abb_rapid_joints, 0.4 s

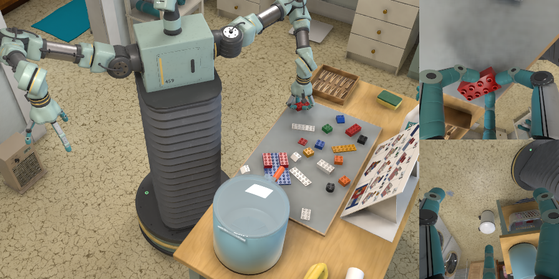R joints 7 114 8 109 -102 118 71, 320 -477 340, 0 0 -100, 0 100 0, 142, tips 0 -82 147, 71 41 147, -71 41 147. L joints 77 120 -112 130 -127 71 -85, 119 519 23, 0 0 -100, 21 -98 0, 30, tips 0 19 131, 22 -12 132, -22 -11 132. Torso joints 405. Base. Camera 1474 -262 1426, -66 18 -73, 28 96 -1
T_ROB_R: MoveAbsJ [6.6,114.2,8.0,108.6,-101.7,117.7,70.8], vmax, fine, tool0;
T_ROB_R: g_MoveTo 142.1;
T_ROB_R: Set_thumb [0.0,-81.8,146.7];
T_ROB_R: Set_index [70.7,40.7,146.7];
T_ROB_R: Set_middle [-70.8,40.7,146.7];
T_ROB_L: MoveAbsJ [77.1,120.5,-112.2,130.1,-127.1,71.1,-84.8], vmax, fine, tool0;
T_ROB_L: g_MoveTo 30.1;
T_ROB_L: Set_thumb [0.0,19.3,131.0];
T_ROB_L: Set_index [22.3,-11.5,131.7];
T_ROB_L: Set_middle [-22.1,-11.1,131.9];
Set_torso [404.8];
Set_base [0.0,0.0,0.0];

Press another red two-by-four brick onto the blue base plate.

T_ROB_R: MoveAbsJ [6.4,114.2,8.2,108.5,-101.6,117.6,70.8], vmax, fine, tool0;
T_ROB_L: MoveAbsJ [79.0,111.7,-106.6,133.6,-129.2,80.6,-68.7], vmax, fine, tool0;
T_ROB_L: g_MoveTo 15.1;
T_ROB_L: Set_thumb [0.0,16.2,129.4];
T_ROB_L: Set_index [14.0,-8.3,127.4];
T_ROB_L: Set_middle [-13.7,-7.8,127.6];
Set_base [-0.1,-0.1,0.0];
